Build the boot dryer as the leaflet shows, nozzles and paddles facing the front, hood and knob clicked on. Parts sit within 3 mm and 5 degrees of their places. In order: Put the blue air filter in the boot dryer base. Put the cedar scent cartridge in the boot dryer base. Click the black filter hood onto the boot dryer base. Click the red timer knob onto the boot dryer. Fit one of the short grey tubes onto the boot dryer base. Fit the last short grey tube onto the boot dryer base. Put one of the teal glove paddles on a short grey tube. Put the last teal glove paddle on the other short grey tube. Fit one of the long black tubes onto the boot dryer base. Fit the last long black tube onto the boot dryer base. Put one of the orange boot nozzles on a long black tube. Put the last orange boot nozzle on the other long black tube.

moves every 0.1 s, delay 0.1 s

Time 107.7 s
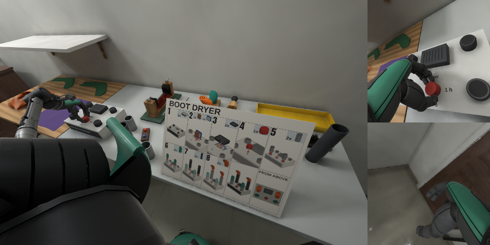C543 R638575223500600500599500516069t515505624i523588626m506588625r490540566l479539560e590534136 L358610391501600500506499400031t514478625i525432625m507432625r490457556l478458550e399564294 E546538

L500488500t500508499i500490500m500490500r500500503l500501501
L500479500t501506500i499492500m500493500r500502506l501502505
L500473500t501501500i499498500m500498500r501504505l501501504
L500476500t500503500i499496500m499496500r500502505l501501506
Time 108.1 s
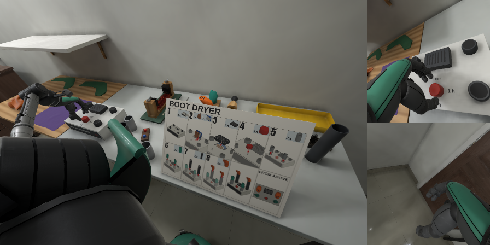C543 R638575223500600500599500516069t515505624i523588626m506588625r490540566l479539560e590534136 L358603391501600500506500400044t515484624i524424625m507424625r490459561l478460554e397562294 E546538

L500483500t500508500i500491500m500491500r500500502
L500492500i500490500m500490500r500500502l501501504
Lr500500502
Lr500500502
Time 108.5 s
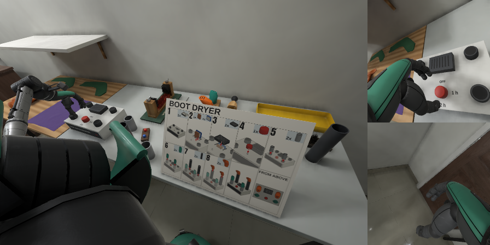C543 R637575223500600500599500516069t515505624i523588626m506588625r490540566l479539560e590534136 L358598391501600499506499400061t515491624i524415625m507415625r490460565l479461559e397560294 E546538

Lr500500502l500500501
B500501500
B501508501
B502521503
B503534505
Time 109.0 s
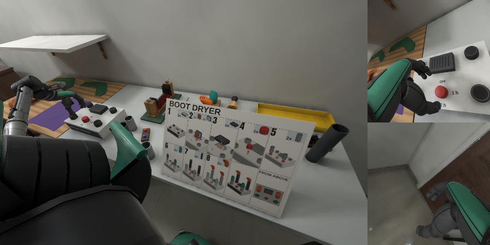C543 R637575223500600501599500516069t515505624i523588626m506588625r490540566l479539560e588534139 L358598391500600500506500400062t515492624i524415625m507415625r490460566l479461560e395560296 E546538

L496505504499500499500 B503542506
B503542506
B502535505
B501522503
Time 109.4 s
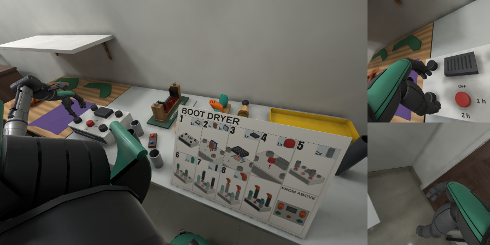C543 R638574223500600500599500516069t515505624i523588626m506588625r490540566l479539560e590534136 L358599390502600499506499400062t515492624i524415625m507415625r490460566l479461560e397560294 E546538

L504494496
hold
hold
hold
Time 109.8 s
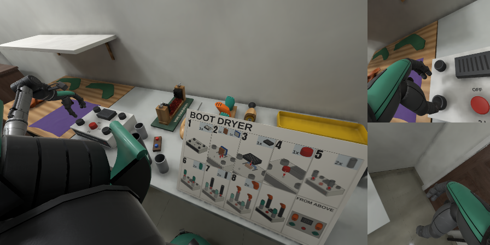C543 R637575223500600500599500516069t515505624i523588626m506588625r490540566l479539560e590534137 L358598391501600499506499400062t515492624i524415625m507415625r490460566l479461560e397560295 E546538

hold
hold
hold
hold
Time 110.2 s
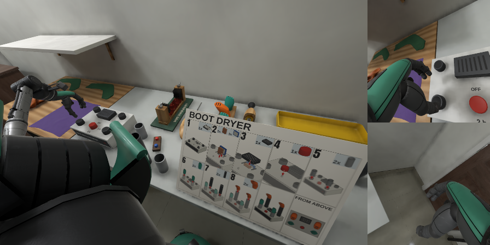C543 R638574223500600500599500516069t515505624i523588626m506588625r490540566l479539560e590534136 L358599391501600499506499400062t515492624i524415625m507415625r490460566l479461560e397560294 E546538

hold
hold
L505498499
L512495497500499500500
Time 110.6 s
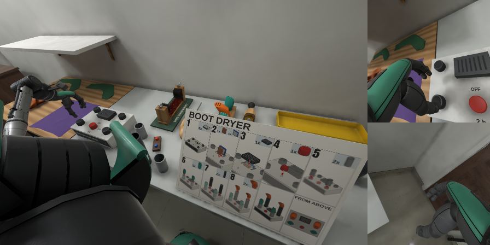C543 R637575223500600500599500516069t515505624i523588626m506588625r490540566l479539560e590534136 L358598391501600499506499400062t515492624i524415625m507415625r490460566l479461560e397560294 E546538

L525493493500498500500
L538493490500497500500
L547495487500497500500
L552497486500497500500e500515474
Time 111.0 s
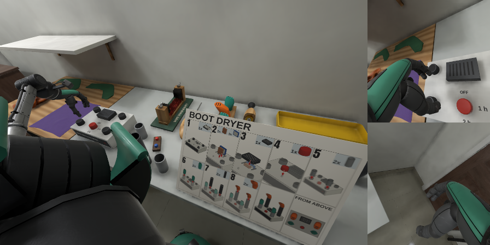C543 R637575223500600500599500516069t515505624i523588626m506588625r490540566l479539560e590534136 L370596388501600499509499400062t515492624i524415625m507415625r490460566l479461560e395565284 E546538

L553498486500496499500e502514478
L554499487500496499500e502511482
L553499487500496500500e502509486
L553500486499497500500e503509489
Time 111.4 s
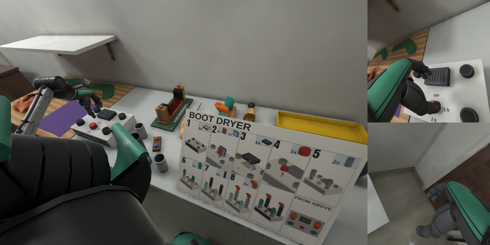C543 R638575223500600500599500516069t515505624i523588626m506588625r490540566l479539560e590534136 L392595382500600500515500401062t515492624i524415625m507415625r490460566l479461560e396570275 E546538

L553500486499497499500e498498491
L553501487500496499500e491483493
L552504486500496500500e486471496
L550507487500497500500e486466502
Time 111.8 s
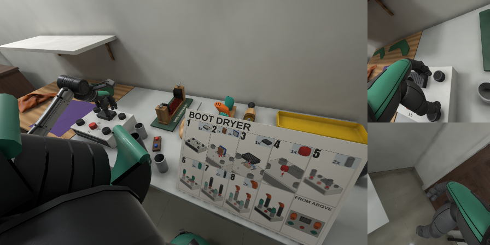C543 R638575223500600500599500516069t515505624i523588626m506588625r490540566l479539560e590534136 L414596376500600500520500402062t515492624i524415625m507415625r490460566l479461560e393565272 E546538

L546513488500497499500e491474507
L540518490500497499500e496485510
L526518493e498491508
L512514497e497487506
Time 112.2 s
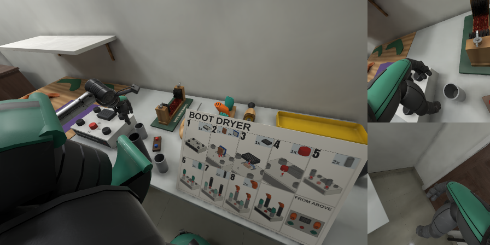C543 R638575223500600500599500516069t515505624i523588626m506588625r490540566l479539560e590534136 L432602371500600501524501403062t515492624i524415625m507415625r490460566l479461560e390557275 E546538

L503509499
hold
hold
hold
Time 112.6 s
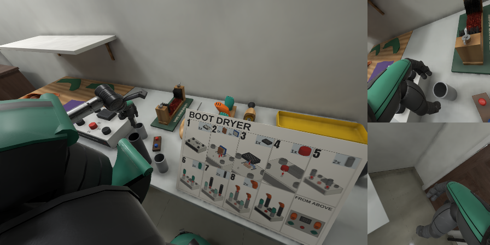C543 R637575223500600500599500516069t515505624i523588626m506588625r490540566l479539560e590534136 L434605371500600500524500403062t515492624i524415625m507415625r490460566l479461560e390555276 E546538

hold
L502504500499499500500
L504511500t500496500i500503500m500503500
L505521500t500494500i500505500m500505500
L504527500i500505500m500505500
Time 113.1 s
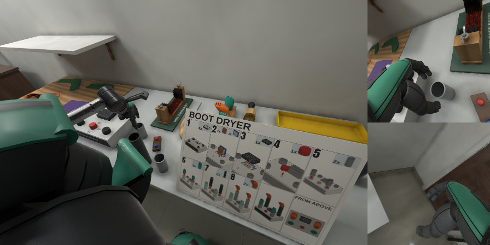C543 R637575223500600500599500516069t515505624i523588626m506588625r490540566l479539560e590534136 L435609371500600500525499403056t515489624i524417625m507417625r490460566l479461560e390555278 E546538

L502524500t500495500i500505500m500505500e499493506
L501517500t500496500i500505500m500505500e499489508
L500508500t500496500i500505500m500505500
L500503500t500496500i500505500m500505500
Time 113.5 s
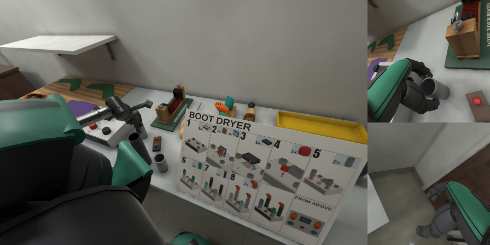C543 R638575223500600500599500516069t515505624i523588626m506588625r490540566l479539560e590534136 L435617371500600499525499403045t515483624i524424625m507423625r490460566l479461560e390552280 E546538

Lt500496500i500505500m500505500
Li500505500m500505500
Lt500501500i499500500m500501500
Lt501489498i499504499m500505498r500500499l500500499
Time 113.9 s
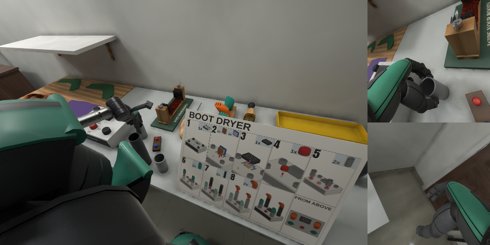C543 R638575223500600500599500516069t515505624i523588626m506588625r490540566l479539560e590534136 L435617371500600500525499403040t515482624i524427626m507427626r490460566l479461560e390552280 E546538

Lt502476495i499510498m499510497r500500497l501500497
Lt503468491i499515497m499514495
L500498500t502470491i499515496r500500497l501499497
L500492500t502469491i498517496m500516495r500500497l501499497
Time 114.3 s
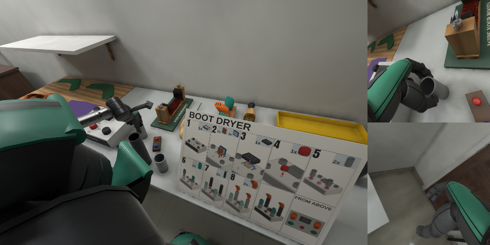C543 R638575223500600500599500516069t515505624i523588626m506588625r490540566l479539560e590534136 L435617371500600499525499403036t515479624i524428625m506428625r490460563l479461557e390552280 E546538

L500483500t502470491
L499468500r500500497l500500498e498498494
L497455500t503469490l500500498e499498495
L492447501r500499497l500500498e498496494
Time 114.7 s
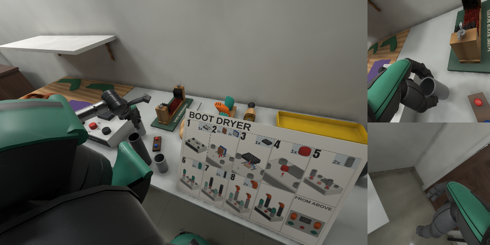C543 R637575223500600500599500516069t515505624i523588626m506588625r490540566l479539560e590534136 L435605371500600500525500403036t515479624i524428625m506428625r490460560l479460554e389551278 E546538

L487445502e498496495
L478447504500501500500r500499498l500499498e498497494
L469453506500502500500e499499495
L459463507500502501500e499500493
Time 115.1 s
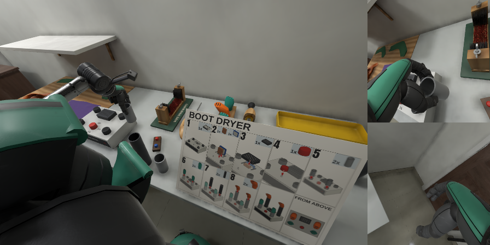C543 R637575223500600500599500516069t515505624i523588626m506588625r490540566l479539560e590534136 L426583372500600500524500403036t515479624i524428625m506428625r490459557l479459552e388550276 E546538

L452473509500503500500r499499499l500499499e499500493
L446485509500503500500e499500492
L443496510500503500500e500503495
L443504510500503500500
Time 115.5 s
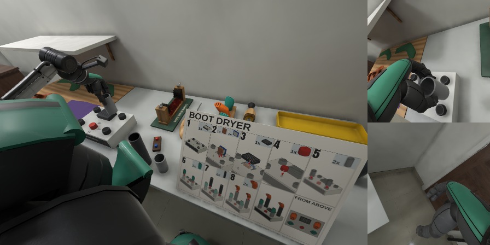C543 R638575223500600500599500516069t515505624i523588626m506588625r490540566l479539560e590534136 L405576376500600499519499402036t515479624i524428625m506428625r490458556l478458551e388550273 E546538

L443509510
L444511509501502501500
L444513509501503501500
L444515509500503501500e502502512
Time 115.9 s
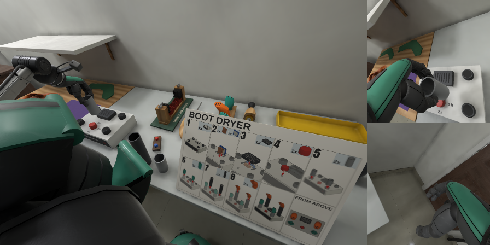C543 R637574223500600500599500516069t515505624i523588626m506588625r490540566l479539560e590534136 L379581381501600499515499401036t515479624i524428625m506428625r490458556l478458551e388550274 E546538

L445515510500503501500e503502518
L448516510501503501500e504502520
L453517509501503501500e505501522
L467515506e504501519
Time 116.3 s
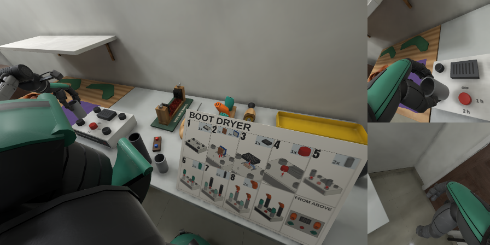C543 R638575223500600500599500516069t515505624i523588626m506588625r490540566l479539560e590534136 L360587384500600500511500401036t515479624i524428625m506428625r490458556l478458551e390551283 E546538

L481511504
L492506502
hold
Lt504469490r500499499
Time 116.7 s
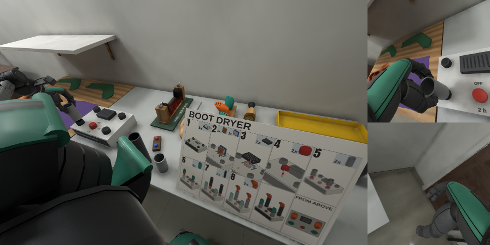C543 R637574223500600500599500516069t515505624i523588626m506588625r490540566l479539560e590534136 L355590385500600500511500401036t515479624i524428625m506428625r490458556l478458551e391551286 E546538

hold
hold
L500501500
L499503500
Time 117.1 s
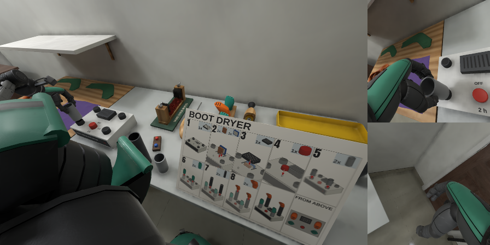C543 R637574223500600500599500516069t515505624i523588626m506588625r490540566l479539560e590534136 L355590385500600500511500401036t515479624i524428625m506428625r490457556l478458551e391551286 E546538

L498505500500500499500
L498505500
L499507500
L500509500
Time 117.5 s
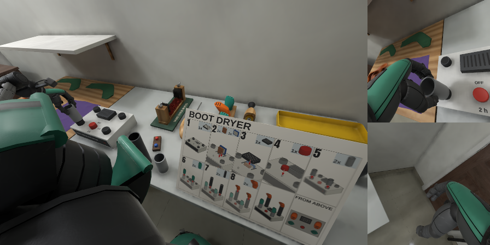C543 R637574223500600500599500516069t515505624i523588626m506588625r490540566l479539560e590534136 L354593385501600500511500401036t515479624i524428625m506428625r490457556l478458551e391552286 E546538

L500512499
L500514500
L500513500
L500510500
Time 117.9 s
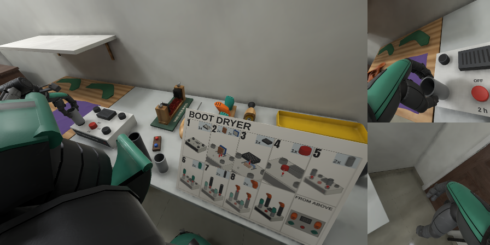C543 R637574223500600500599500516069t515505624i523588626m506588625r490540566l479539560e590534136 L354598385500600500511500401036t515479624i524428625m506428625r490457556l478458551e392553286 E546538

L500506499
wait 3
L500500500t502484496i499509498m500508497
Lt500499500i500500501m500501500
L500499500t500501500i500499500m500499500
Lt500501500i500498500m500498500
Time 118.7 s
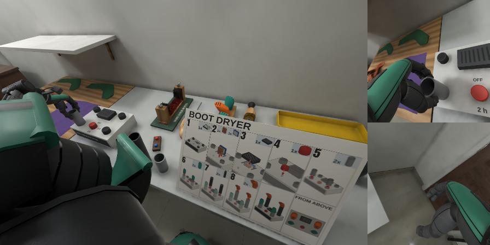C543 R637574223500600500599500516069t515505624i523588626m506588625r490540566l479539560e590534136 L354599385500600500511500401038t515481624i524427626m506427626r490457556l478458551e392554286 E546538

L500500500t500501500i500498500m500498500
L500499500t500502500i500497500m500498500
L500493500t500508500i500493500m500492500r500501504l500501503
L500484500t500507500m500493500
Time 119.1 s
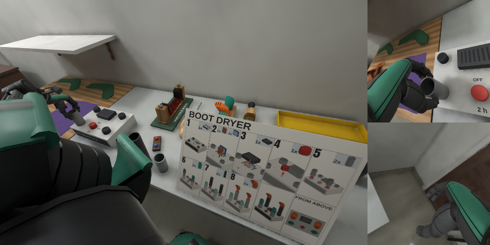C543 R637574223500600500599500516069t515505624i523588626m506588625r490540566l479539560e590534136 L354598385501600500511500401046t515484624i524423626m506423626r490458556l478459551e392553286 E546538

L500470500500502500500t500504500r500502507l501502506
L501459499500505500500i499499500m500499500l501501503
L504456498500510500500t500504500i499496500m500496500r500500504l500500502
L508459496500516500500r500500502l500500502
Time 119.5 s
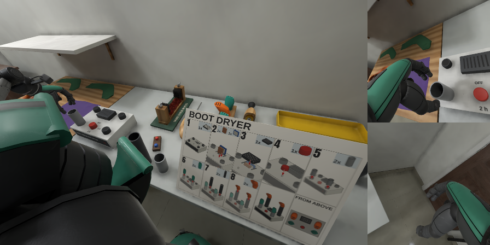C543 R637574223500600500599500516069t515505624i523588626m506588625r490540566l479539560e590534136 L355583385500600500504500400056t515489624i524418626m506418626r490459563l478460556e391548287 E546538

L512463494500519500500t500503500r500500502
L516467491500520500500
L520472489499519500500r500500502l500500502
L523475487499519499500
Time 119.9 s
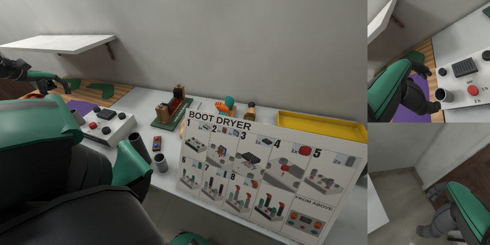C543 R637574223500600500599500516069t515505624i523588626m506588625r490540566l479539560e590534136 L361570381500600500476500403062t515492624i523415626m506415626r490459565l478461558e390544288 E546538

L526477486500520499500l501500501
L528479485500520500500
L531482484500519500500
L533484482499519499500
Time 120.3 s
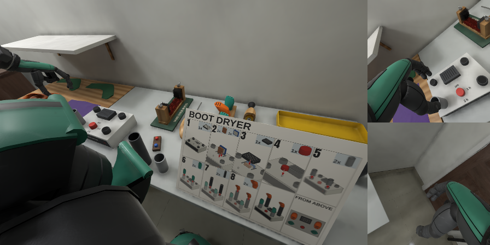C543 R637574223500600500599500516069t515505624i523588626m506588625r490540566l479539560e590534136 L372561375500600500450500413062t515492624i523415626m506415626r490459566l479461559e390544286 E546538

L534486481499519499500
L535487481500519499500
L537489481500520499500e500508496
L539490480499520499500e500509496
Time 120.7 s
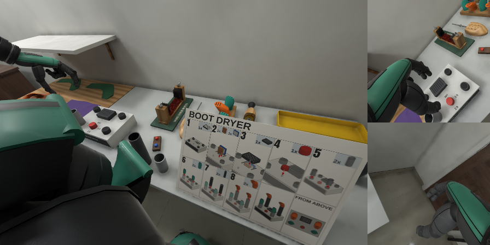C543 R637574223500600500599500516069t515505624i523588626m506588625r490540566l479539560e590534136 L387555367500600500428500430062t515492624i523415626m506415626r490459566l479461559e389546283 E546538

L540491479499519499500e501509496
L540492478500519499500e498502493
L541493478500520499500e497497491
L543494478499520499500e498498493
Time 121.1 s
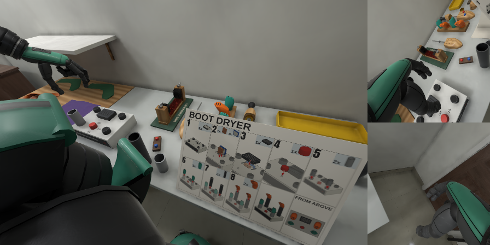C543 R638575223500600500599500516069t515505624i523588626m506588625r490540566l479539560e590534136 L403552358500600501412500453062t515492624i523415626m506415626r490459566l479461559e389548280 E546538

L543495477499519499500e499501496
L542497478499519499500e499496494
L541499479499519499500e498494494
L540501479499519499500
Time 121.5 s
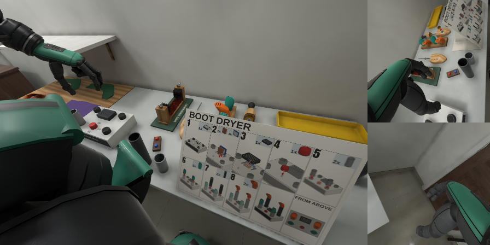C543 R637574223500600500599500516069t515505624i523588626m506588625r490540566l479539560e590534136 L420550349499600500402499479062t515492624i523415626m506415626r490459566l479461559e388546277 E546538

L538502480500519499500
L536505481500519499500
L535507482500520499500
L534509483499520499500
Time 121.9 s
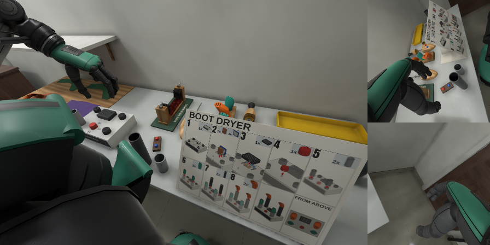C543 R638575223500600500599500516069t515505624i523588626m506588625r490540566l479539560e590534136 L436552341500600501400500507062t515492624i523415626m506415626r490459566l479461559e389547279 E546538

L531511484499519500500
L529512485500519500500
L527515486500519499500e502503510
L525517486500519499500e502503510
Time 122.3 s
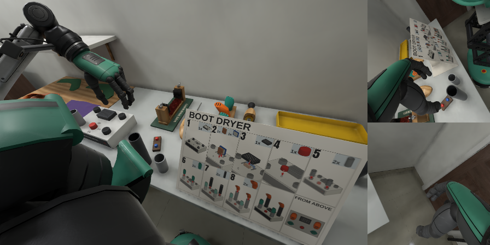C543 R638575223500600500599500516069t515505624i523588626m506588625r490540566l479539560e590534136 L448558334500600500406499534062t515492624i523415626m506415626r490459566l479461559e389547283 E546538

L523519487499519500500e502502511
L522521488500519500500
L520524490500519499500
L518526491500519499500
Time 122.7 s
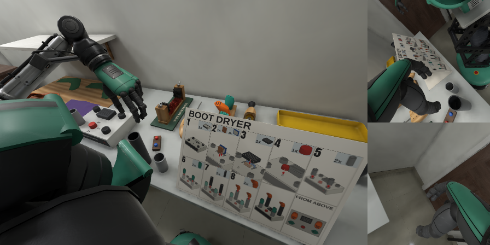C543 R637574223500600500599500516069t515505624i523588626m506588625r490540566l479539560e590534136 L457566329500600500419500559062t515492624i523415626m506415626r490459566l479461559e390546286 E546538

L516528491500519500500
L514530492500520500500
L512533493500519500500
L511535494500519500500
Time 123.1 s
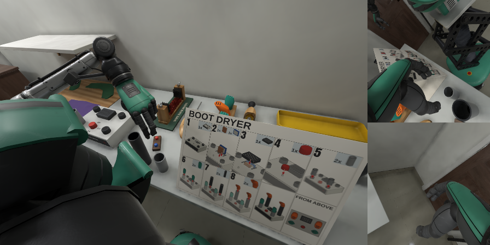C543 R637574223500600500599500516069t515505624i523588626m506588625r490540566l479539560e590534136 L463579326499600500439500579062t515492624i523415626m506415626r490459566l479461559e392545292 E546538

Re500499500 L509537495500519499500e506498515
Re500498500 L507539496500519499500e507499516
L505539498501518499500e508497516
L503537498501517500500e508494516
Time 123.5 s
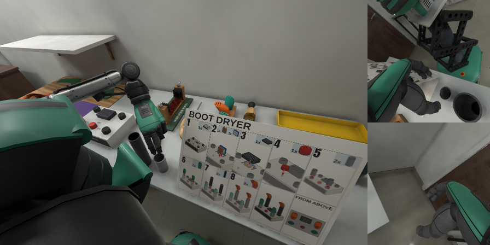C543 R637574223500600500599500516069t515505624i523588626m506588625r490540566l479539560e590534136 L466595324500600500462500593062t515492624i523415626m506415626r490459566l479461559e395544299 E546538

L501529499500513500500e507497513
L500519500500508500500
L500509500
hold
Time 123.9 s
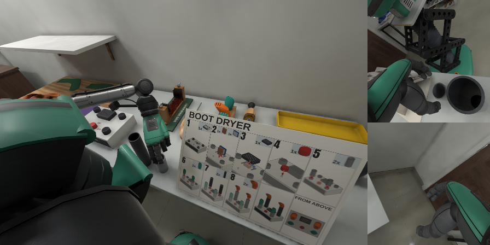C543 R638575223500600500599500516069t515505624i523588626m506588625r490540566l479539560e590534136 L466605324500600500475500597062t515492624i523415626m506415626r490459566l479461559e397543303 E546538

hold
hold
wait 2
L500505501500501500500
L500512501t500497500i500502500m500503500
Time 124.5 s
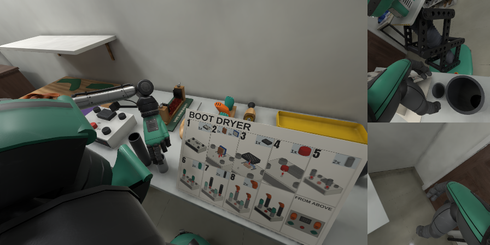C543 R637575223500600500599500516069t515505624i523588626m506588625r490540566l479539560e590534136 L466605324500600500475500597062t515492624i523415626m506415626r490459566l479461559e397543303 E546538

L500521501t500495500i500504500m500505500
L500527500t500495500m500505500
L499525500t500495500i500504500m500505500
L499517500t500496500i500505500m500506500
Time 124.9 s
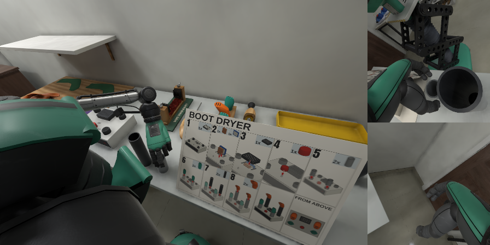C543 R637575223500600500599500516069t515505624i523588626m506588625r490540566l479539560e590534136 L466615324500600500476500597052t515487624i523419626m506420626r490459566l479461559e399542306 E546538

L500508500t500496500i500505500m500506500
Lt500496500i500505500m500506500
Lt500496500i500506500m500506500
Lt500496500i500506500m500506500
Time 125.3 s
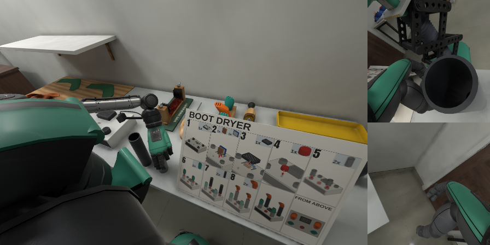C543 R637575223500600500599500516069t515505624i523588626m506588625r490540566l479539560e590534136 L466617324500600500476500597041t515482624i523426626m506427626r490459566l479461559e399542307 E546538

Lt500501500i500506500m500501500
Lt500494499i500504499m500503499
Lt501481497i499508498m500508497r500500497l500500498
Lt503469492i499512496m499514495
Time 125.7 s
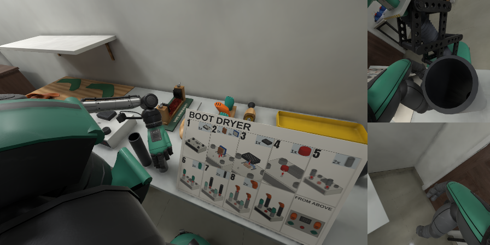C543 R637575223500600500599500516069t515505624i523588626m506588625r490540566l479539560e590534136 L466617324500600500476500597039t515483624i524429626m506429626r490459566l479461559e399542307 E546538

L500499500t503467490i498515495m499515494r500500497l500500497
L500493500t503467490i498517495m499517494r500500497
L500485500r500500497l501499498
L500472500i498518496r500500497l501499498e495505491
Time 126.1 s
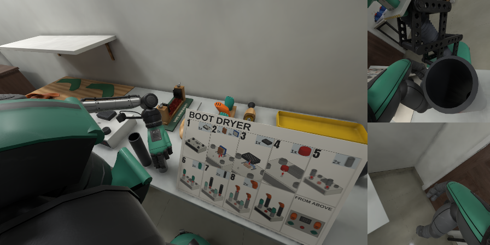C543 R637575223500600500599500516069t515505624i523588626m506588625r490540566l479539560e590534136 L466615324500600500476500597036t515480624i524429625m505430625r490459562l479460556e398542306 E546538

L499460500t503468490r500500497l501499498
L499451500
L499447500r500499497l500500498
L498446502499499500500
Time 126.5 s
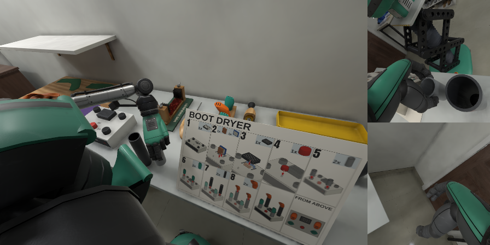C543 R637574223500600500599500516069t515505624i523588626m506588625r490540566l479539560e590534136 L466598324500600501475500597036t515480624i524429626m505430625r490459559l479459554e396543302 E546538

L496445503499498500500e500502500
L494446504500498501500t502468490r500499498l500499498e501503502
Re500500500 L491446505500497501500e501494503
Re500500499 L487448508500495500500e499484501
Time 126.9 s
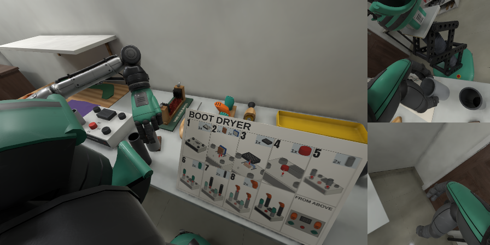C543 R637575223500600500599500516069t515505624i523588626m506588625r490540566l479539560e590534136 L464576326500600501473499596036t515480624i524429626m505430625r490458557l479459551e396543302 E546538

L481453511499493500500e497482497
L471470517499489500500e493481488
L462489522499486501500e489479479
L457507525500484501500e489478475
